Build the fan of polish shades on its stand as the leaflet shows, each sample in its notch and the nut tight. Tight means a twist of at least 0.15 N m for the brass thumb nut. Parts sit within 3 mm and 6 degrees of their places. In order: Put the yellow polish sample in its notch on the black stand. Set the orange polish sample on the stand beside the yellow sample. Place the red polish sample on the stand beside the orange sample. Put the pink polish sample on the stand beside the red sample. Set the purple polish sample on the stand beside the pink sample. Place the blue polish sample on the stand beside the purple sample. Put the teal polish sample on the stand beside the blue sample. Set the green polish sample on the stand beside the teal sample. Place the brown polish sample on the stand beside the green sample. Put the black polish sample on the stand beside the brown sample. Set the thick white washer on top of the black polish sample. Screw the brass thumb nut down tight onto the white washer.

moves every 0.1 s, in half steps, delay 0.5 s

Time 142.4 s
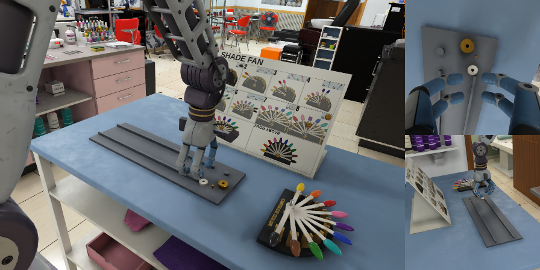C528 R507594385499600500461500408029t518478631i518522631m482523631r482477631e468462335

R500518500
R500516500
R500510500
R500506500
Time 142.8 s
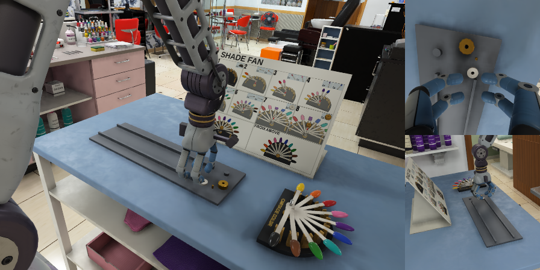C528 R508599385499600500461499408029t518478631i518522631m482523631r482477631e470463338

hold
hold
Rt500502500i500497500m500497500r500503500
R500502500t500504500i500495500m500495500r500505500
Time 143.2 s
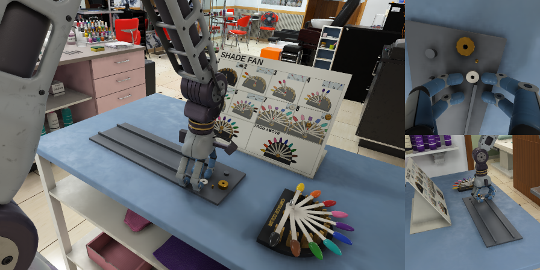C528 R508603385499600500461500408028t518478631i518522631m482523631r482477631e472465340

R500502500500500500500
Rt500504500i500495500m500495500r500505500
Rt500503500i500495500m500495500r500505500
Ri500495500m500495500r500505500
Rt500503500i500495500m500495500r500505500
Rt500498500i500501500m500495500r500505500
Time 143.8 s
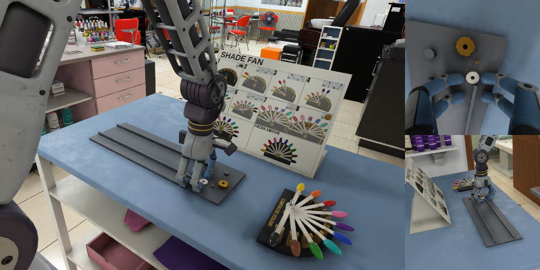C528 R508603385500600500461500408024t518480630i518520630m482520630r482480630e472465340

R500500500i500501500m500495500r500505500
Rm500495500r500505500
Rm500495500r500505500
R500502500t500503499i500499499m500499499r500501499
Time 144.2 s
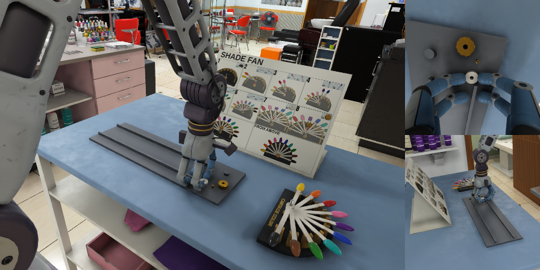C528 R508603385500600500461500408017t518482631i518516631m482515630r482486630e472465340

Rt500505499i500495498m500496497r500504497
Rt500505499i500494498m500495497r500505497
hold
hold
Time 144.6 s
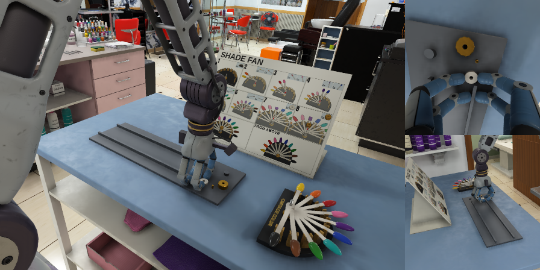C528 R508602385500600500461500408019t518480630i518516631m482510631r482491631e472465339

Rt500503499
hold
hold
Rt500501499i500498499m500497499r500502499
Rt500499500i500499500m500499500r500501500
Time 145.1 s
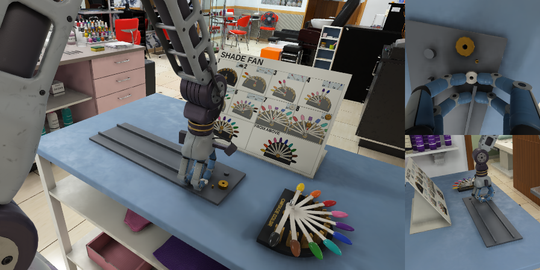C528 R508603385500600500461500408016t518482630i518515630m482510631r482491630e472465340

Ri500501500m500501500r500499500
hold
hold
Rt500504500i500497499m500497499r500503499
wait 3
R500500500t500502499
R500496500
R502494499
R502490499m500496498
R500488500
R500486500m500497498
R500490500
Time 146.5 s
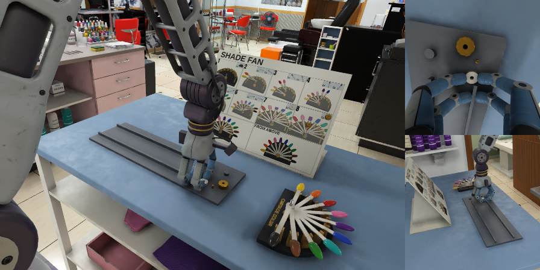C528 R508602385500600500461500408015t518484630i518515630m482511631r482491630e471465339

hold
hold
hold
R500488500t500504498i500495498m500497499r500504498
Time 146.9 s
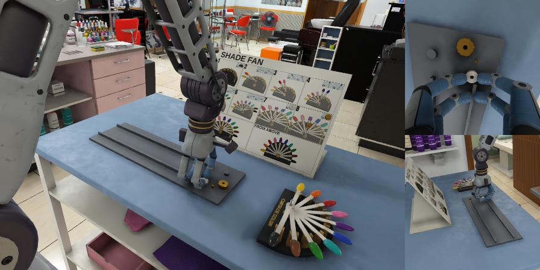C528 R508600385500600500461500408015t518484630i518515630m482510631r482491631e471464338

R500474500i500494498m500496499
R503454497500498500500
R512444493500492500500
R538444476500480500500t500505498
R565456459500466500500
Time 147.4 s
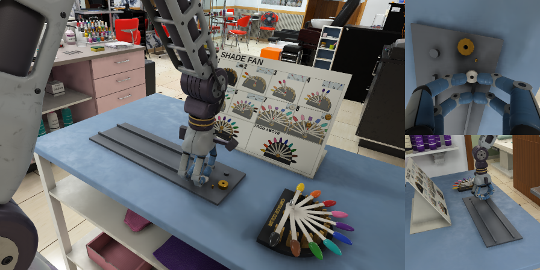C528 R508599385500600500461500408015t518484630i518515630m482508629r482493630e470463337

R586472441500452500500
R600486432500444500500
R606494430500442500500
R606494430499442498500
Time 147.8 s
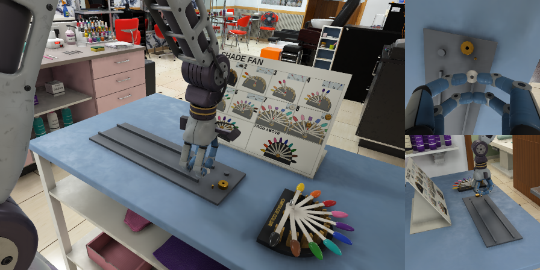C528 R509589384500600500465500406014t518484630i518515631m482506629r482494629e467460331

R597494435499444498500
R586496441499450498500
R570502452499460498500
R555506462499468498500
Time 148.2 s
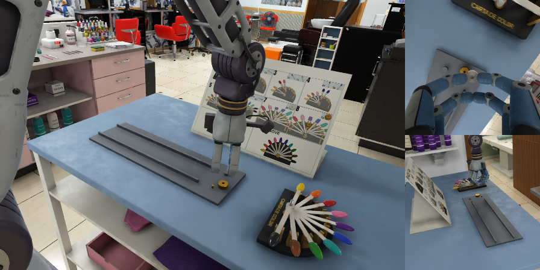C528 R528584371499600500499500400014t518485631i518515631m482506629r482494629e473460325

R536514478499480498500
R519518489500490500500
R505516496
hold
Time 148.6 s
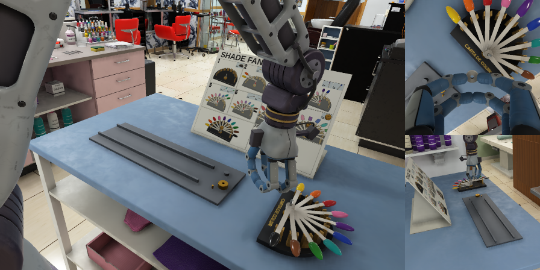C528 R548583358499600500536500407014t518485631i518515631m482506629r482494629e482463322

R498500501499500498500
hold
hold
hold
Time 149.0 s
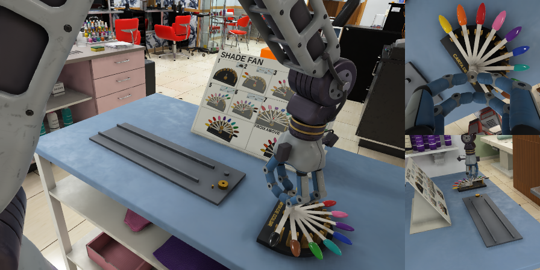C528 R554586354499600500548500412014t518485631i518515631m482506629r482494629e487465322

R500504500
R500506500
R500508500
R500506500
